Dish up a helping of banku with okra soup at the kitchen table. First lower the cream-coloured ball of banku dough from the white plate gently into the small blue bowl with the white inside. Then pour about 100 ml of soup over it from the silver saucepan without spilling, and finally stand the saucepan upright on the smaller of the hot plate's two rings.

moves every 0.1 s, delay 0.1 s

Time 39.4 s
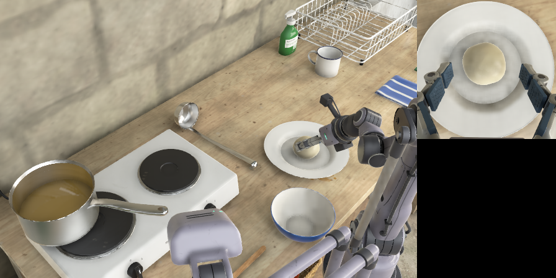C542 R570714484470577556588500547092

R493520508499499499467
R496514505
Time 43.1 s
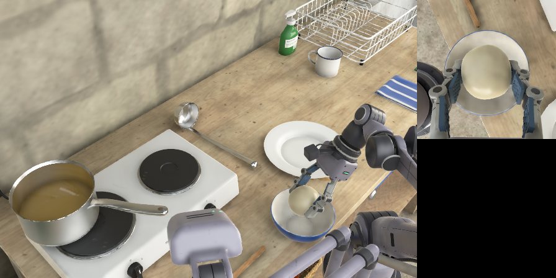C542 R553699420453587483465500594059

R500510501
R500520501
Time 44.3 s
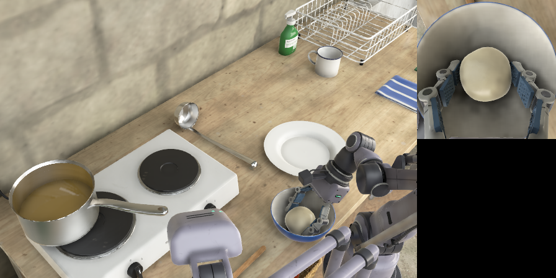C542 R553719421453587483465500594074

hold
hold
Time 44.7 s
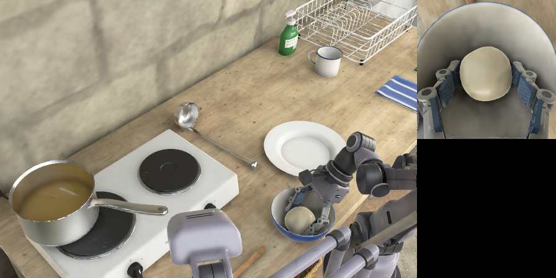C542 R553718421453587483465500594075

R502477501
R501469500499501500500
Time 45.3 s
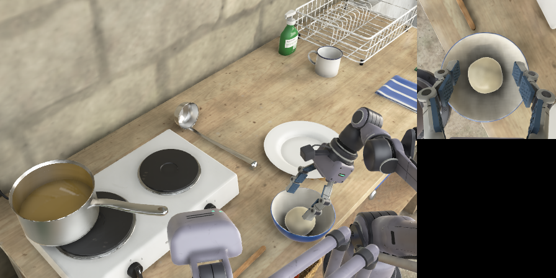C542 R550699421451586484472502596075

R460466493499506505500
R457469492501504505500
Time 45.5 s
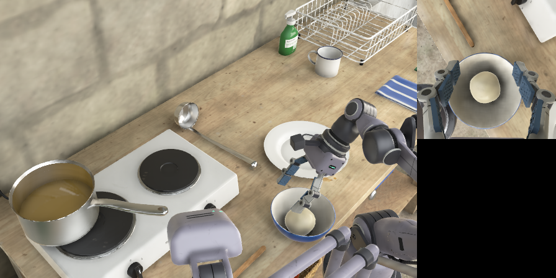C542 R540690419448584486477502597075

R455471492502502505500
R453473492502500506500
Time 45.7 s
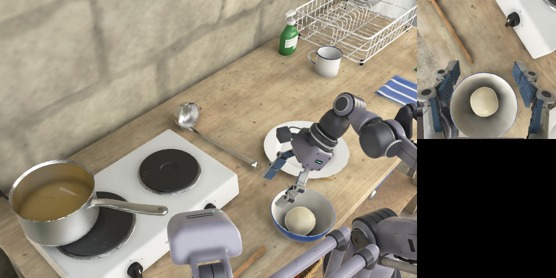C542 R531684417445583488479500598075

R451476493503499506500
R450478492503500505500
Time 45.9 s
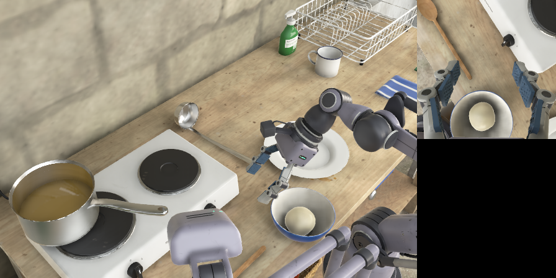C542 R523680416443581489478498598075

R450480492502500505500
R449482492502500505500
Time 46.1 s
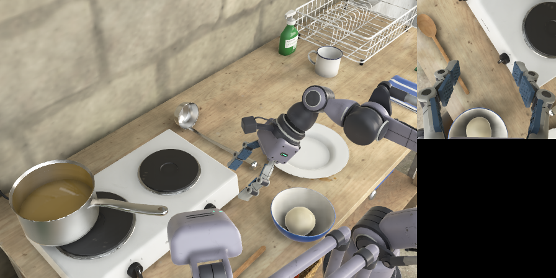C542 R513675415441580491478495597075

R449484492502502505500
R448486491501503505500
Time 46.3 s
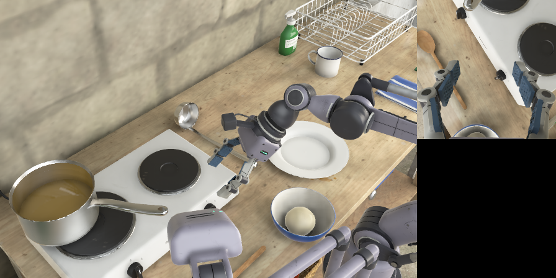C542 R502671413438578492479493597075

R447487491499503504500
R447489492498504504500
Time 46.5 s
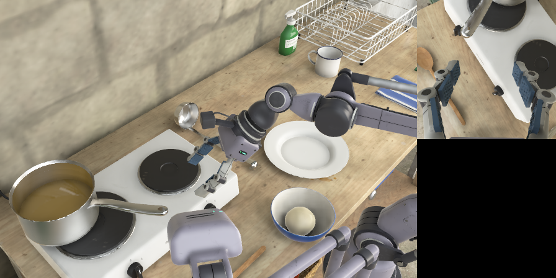C542 R488668411436576494482492598075

R447492492498506505500
R447494491497507505500
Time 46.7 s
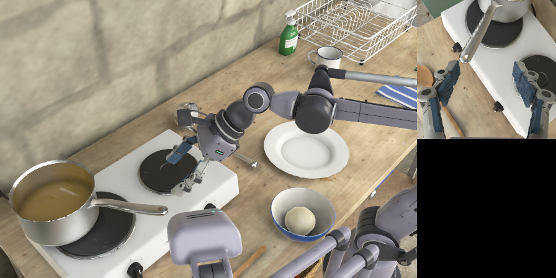C542 R477666409433574496486493599075

R448497491496508504500
R451500492495508504500
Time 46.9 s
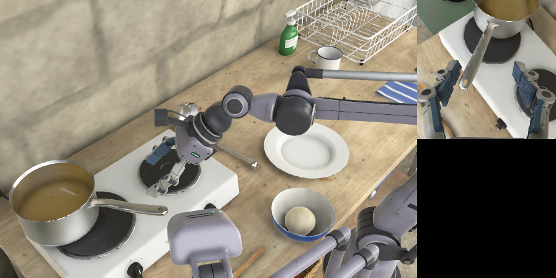C542 R466665408431572498492495600075

R462501494495507504500
R476502496497505503500
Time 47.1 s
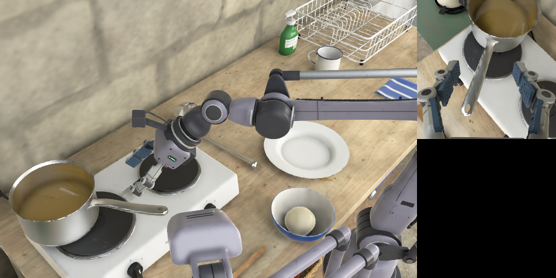C542 R459665406429571499496498600075

R488502498
hold
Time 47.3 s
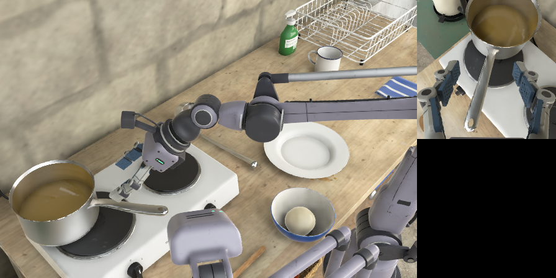C542 R455665406428570500499500600075

hold
hold
R500505501500500497485
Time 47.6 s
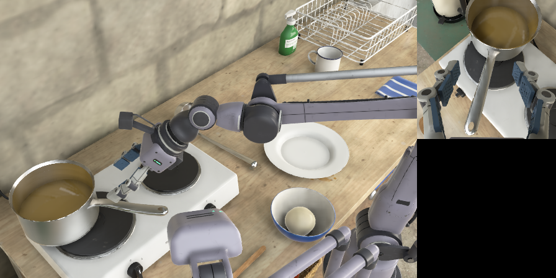C542 R455665406428570500499500600075

R500512502500500494500
R499521502500500489500
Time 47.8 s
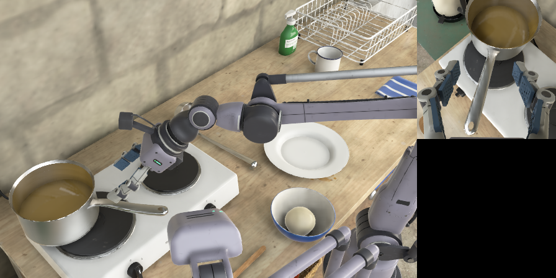C542 R455667406430572500499500600064

R498529502500501485500
R494533501500501485500
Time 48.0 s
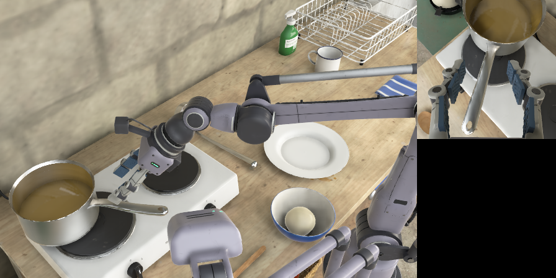C542 R454672406437578500499500600060

R491534501500500488500
R486535501500500493500
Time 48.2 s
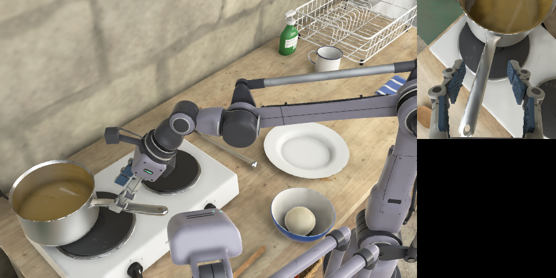C542 R453679407446584500500500600060

R483535500
R482532500
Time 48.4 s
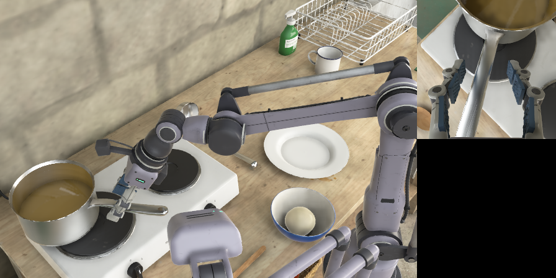C542 R451685407449586500500500600060

R484527500500500500480
R488519503
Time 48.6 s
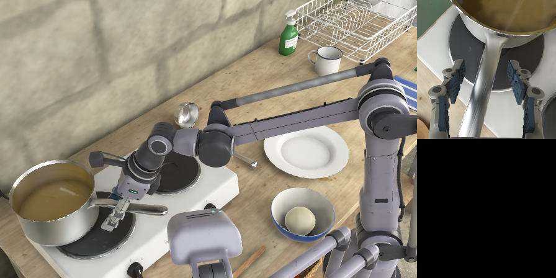C542 R447692407449586500500500600060

R493512506500500500464
R497506512500502500500
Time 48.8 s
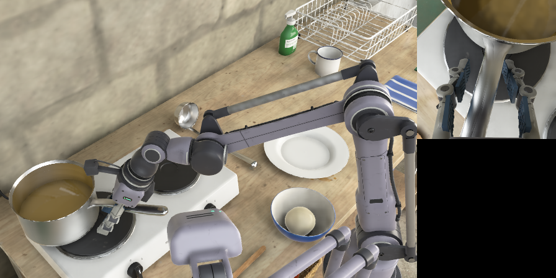C542 R443698408449586500500500600037

R499502515500503500472
R500501514500503500500
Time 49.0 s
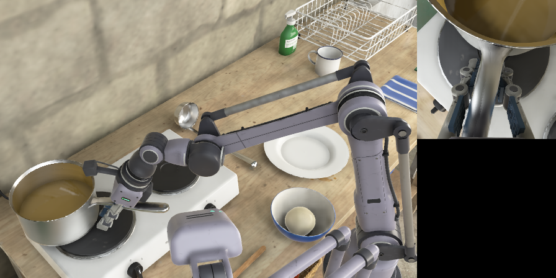C542 R443698410449586501502500600018

R500501510500503500500
R500501506
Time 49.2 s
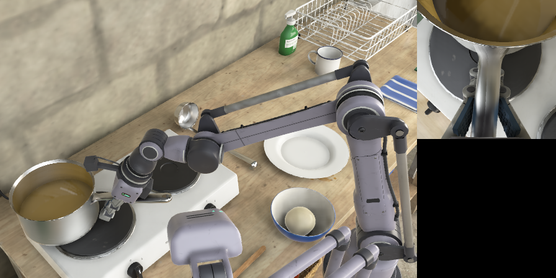C542 R443698413450586502504500600000

hold
hold
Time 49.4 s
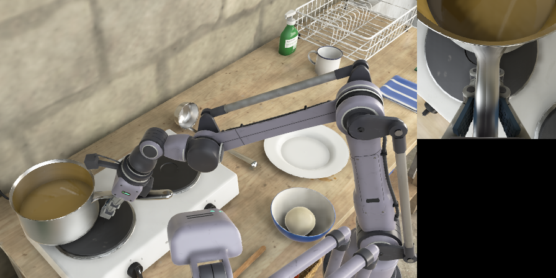C542 R443698413450586503505500600000

R499499501500500501500
R499498501500500502500
R499494501500500504500
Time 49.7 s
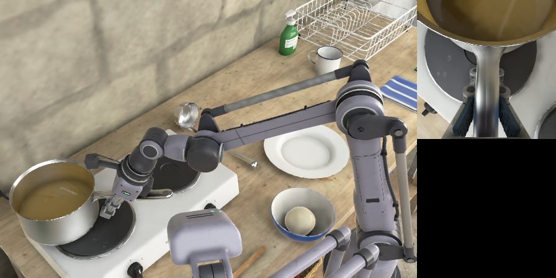C542 R443698414449586503505500600000

R500489501500500505500
R503483501500500506500
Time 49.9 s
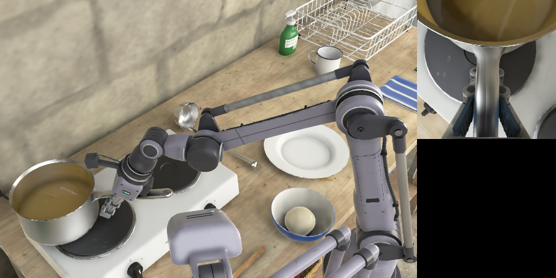C542 R443697414448585502505500600000

R505479502500500505500
R504477503
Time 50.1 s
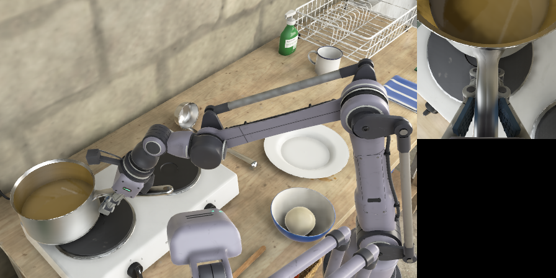C542 R444694414446584502504500600001

R505479503
R505480501
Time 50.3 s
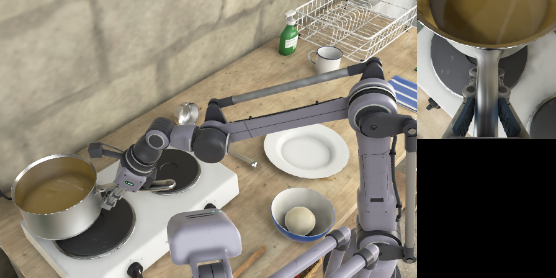C542 R445690415446584502504500600001

R504485501501500505500
hold
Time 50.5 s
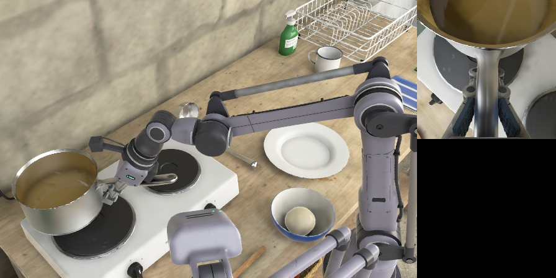C542 R446687415447584502505500600001

R501496500
R500496500
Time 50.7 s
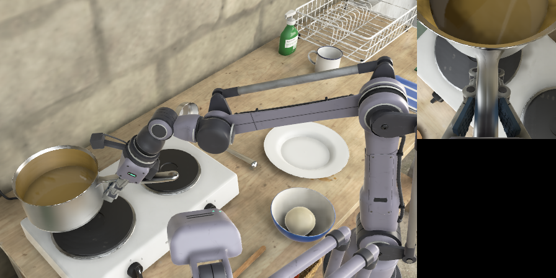C542 R446686415446584503505500600001

R500496500500500506500
hold
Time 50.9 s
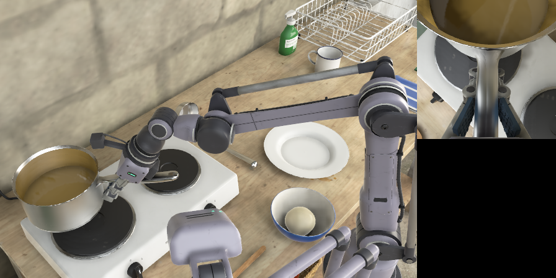C542 R446686415445584503504500600001

R501497500500500506500
R500497500
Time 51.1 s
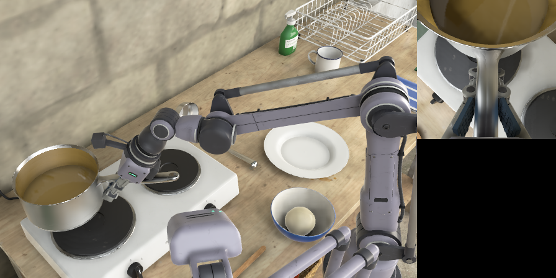C542 R446686415444583503504500600001

hold
hold
R500496500500500505500
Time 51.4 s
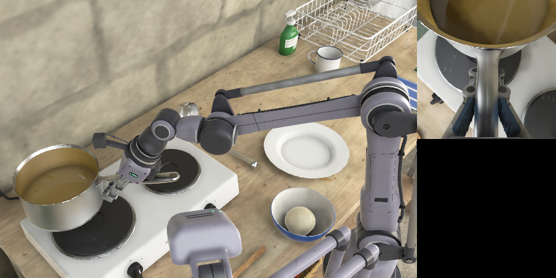C542 R446686415444583503504500600001

R502496501500499505500
R506496503
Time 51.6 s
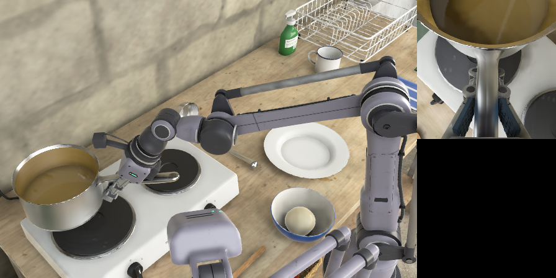C542 R446686416443582502504500600001

R513496506501498504500
R521496510501496505500
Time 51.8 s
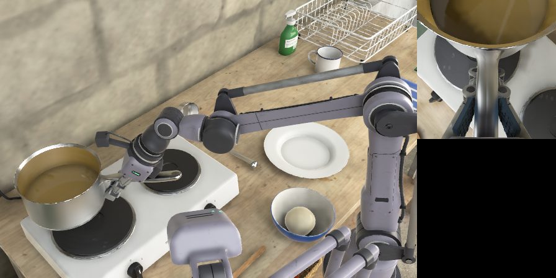C542 R449686417443582501502500600001

R529496515500493505500
R536495519500492504500
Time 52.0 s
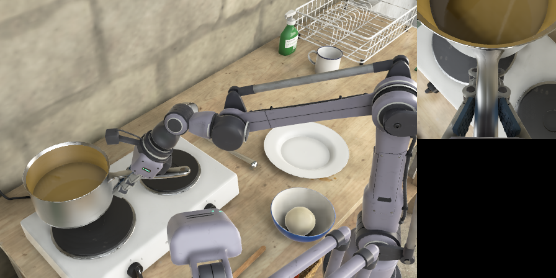C542 R455686420442582498496500600001

R542495522501492503500
R546496524501491503500
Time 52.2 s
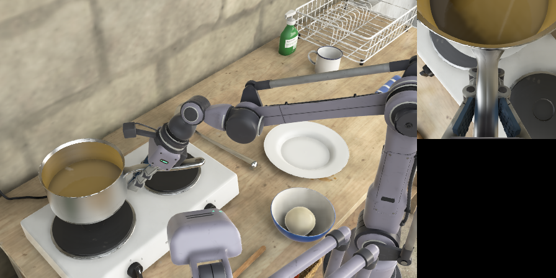C542 R461685423443582495491500600001

R547496524501491503500
R547496524500491503500
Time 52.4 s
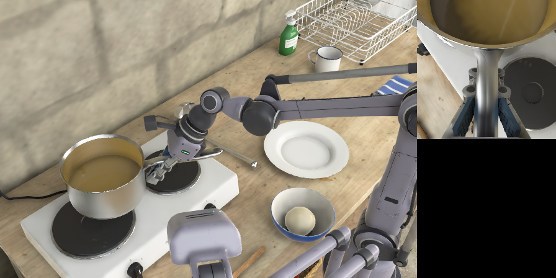C542 R474685429443582490481499598001

R547496525500490503500
R547497525500490503500
